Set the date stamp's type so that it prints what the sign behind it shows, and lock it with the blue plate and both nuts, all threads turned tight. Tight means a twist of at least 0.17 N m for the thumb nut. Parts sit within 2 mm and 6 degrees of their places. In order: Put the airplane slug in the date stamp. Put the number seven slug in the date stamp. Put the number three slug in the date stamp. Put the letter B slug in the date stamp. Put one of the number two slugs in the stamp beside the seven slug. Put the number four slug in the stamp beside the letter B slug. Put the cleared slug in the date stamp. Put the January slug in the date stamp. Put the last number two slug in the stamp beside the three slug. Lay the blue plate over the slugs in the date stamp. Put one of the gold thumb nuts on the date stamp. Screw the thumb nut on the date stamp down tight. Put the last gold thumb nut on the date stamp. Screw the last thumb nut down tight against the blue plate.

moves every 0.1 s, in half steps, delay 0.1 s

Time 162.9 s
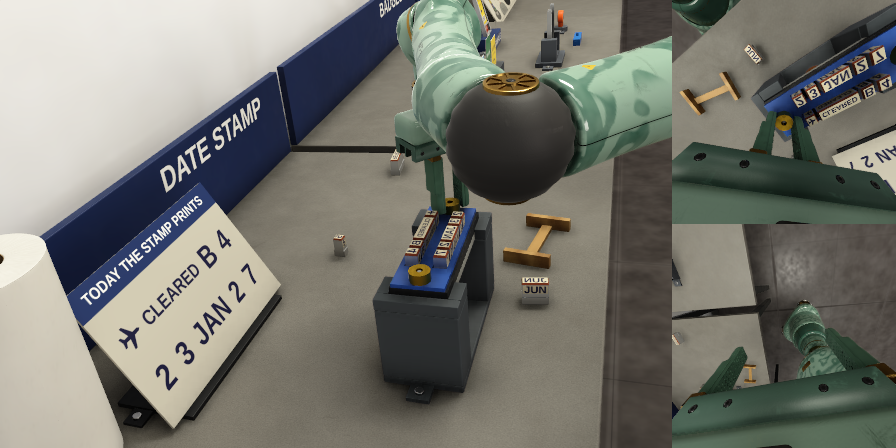C528 R638545535500600500598500481110e709504536 L524599442499600501401499487022e528549369

L504502498498582499500
L504502498498548499500
L504502498498518499500
hold
hold
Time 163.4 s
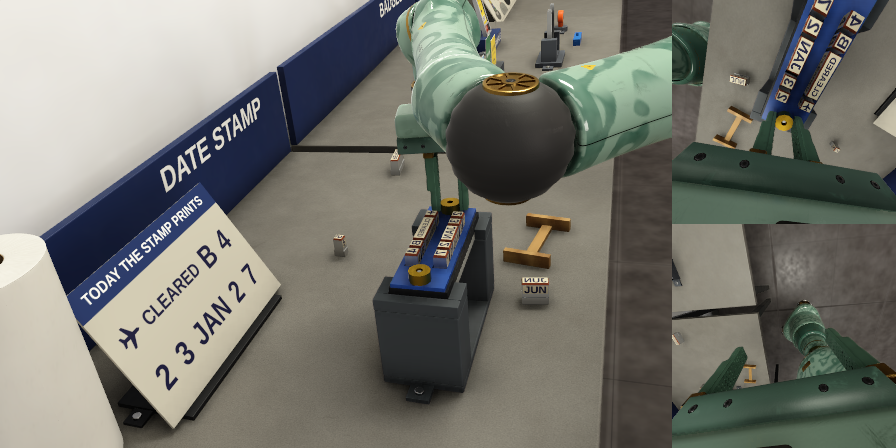C528 R638545535500600500598500481110e709504536 L524599442500600501401499516022e528549369

L504502498498500499513
hold
hold
hold
L500496500
L500490500
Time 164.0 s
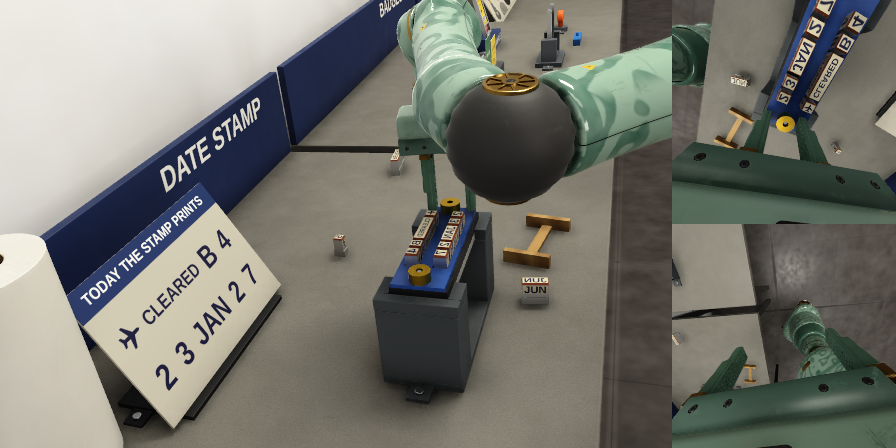C528 R638545535500600500598500481110e709504536 L524599442500600500401500516035e528549369

L501484498499496502500
L501488498499468502500
L500494500500436500500
L500496500500408500500
L500498500500392500500
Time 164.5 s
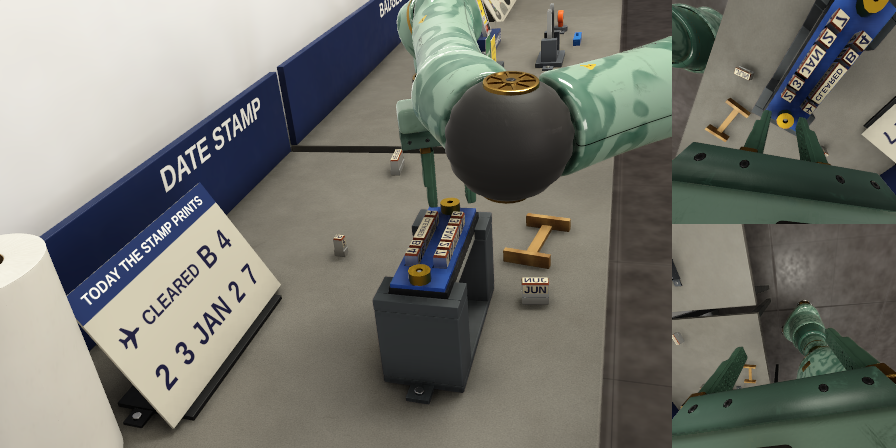C528 R638545535500600500598500481110e709504536 L524597442500600500401500483035e528549370

L503500500499384502500
L503500500499382502500
L502498501500382503500
L500498500500382503500
L500500500500384500500
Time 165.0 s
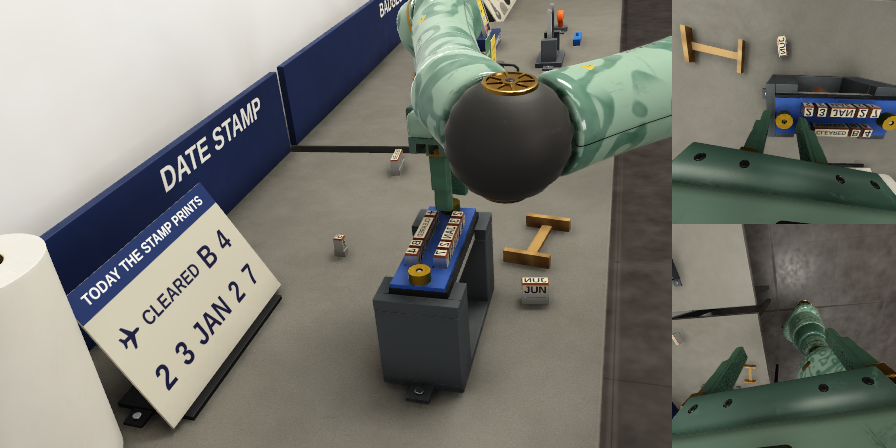C528 R638545535500600500598500481110e709504536 L524597442499600500479500402035e528549370

L500500500500382500500
L500500500500382500500
L500500500499384502500
L500502500499382502500
L500504500500384500500
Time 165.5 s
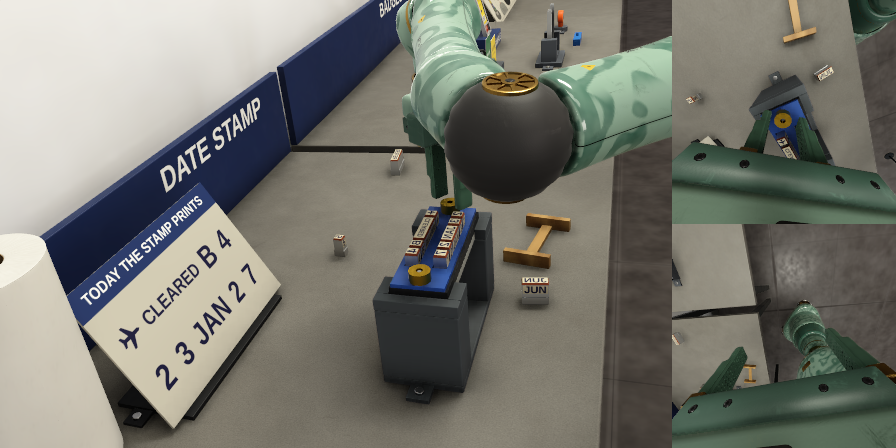C528 R638545535500600500598500481110e709504536 L524597442500600500578500437035e528549370

L500508500500400500500
L501512498499420502477
L501510498499454502500
L500504500500484500500
hold
